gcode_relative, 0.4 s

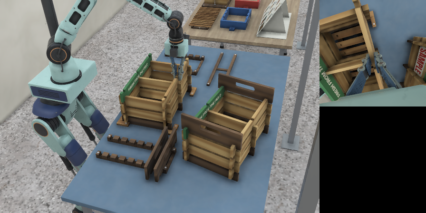R 539 168 985, 0 0 -100, 100 2 0, 11. Base. Camera 1044 -1219 1944, -32 72 -61, 93 35 -7

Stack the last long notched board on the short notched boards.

G91 G1 X0.0 Y-0.1 Z-0.6 A0.0 B0.0 C0.0 S25.4
